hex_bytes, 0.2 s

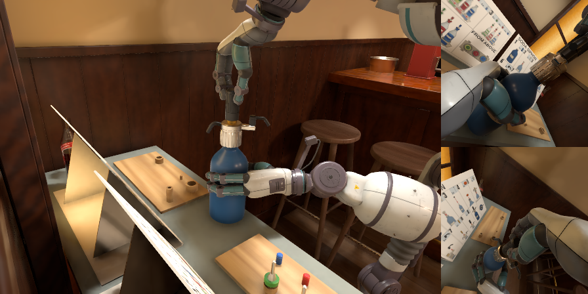R 36 161 670, 0 100 0, -51 0 86, 23, tips 23 37 153, 34 80 154, 9 81 154. L 28 373 679, -75 17 64, 65 1 76, 84, tips 22 -7 153, 30 -111 155, 7 -112 154. Base. Camera 498, 1 40 91, 100 -3 0

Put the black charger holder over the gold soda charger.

800800800800800800D9D7F36FE85381787C82180487A8278008008008008008006BF800800800800800800800800800800800800
